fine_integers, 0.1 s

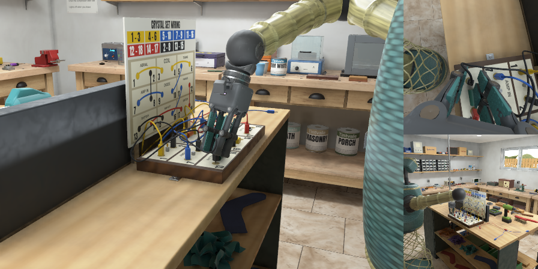R 526 -12 951, 6 37 -93, 99 -16 0, 24. Base. Camera 52 684 1219, 57 -77 -27, -80 -60 2
52614,-1215,95107,-21751,-18517,-4236,2411,0,0,0

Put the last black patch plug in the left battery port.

52752,-981,95193,-21754,-18515,-4238,2409,-1,0,-1
